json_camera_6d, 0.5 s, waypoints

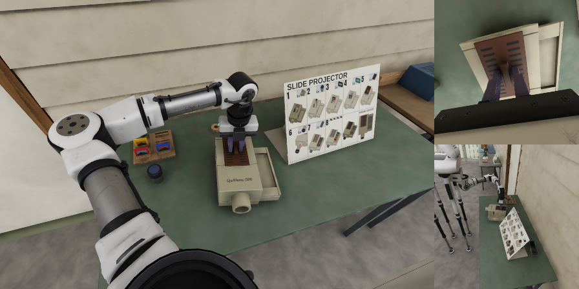R 61 10 669, 0 68 74, 100 -4 3, 23. Base. Camera 621, 0 -67 -74
{"arm": {"position": [0.061, 0.010, 0.669], "rotation": [-0.049, -0.736, 0.675, 0.999, -0.036, 0.034], "gripper": 0.023}, "base": [0.000, 0.000, 0.000]}

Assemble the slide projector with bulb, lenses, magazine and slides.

{"arm": {"position": [0.061, -0.032, 0.623], "rotation": [-0.058, -0.731, 0.680, 0.998, -0.042, 0.040], "gripper": 0.023}, "base": [0.000, 0.000, 0.000]}
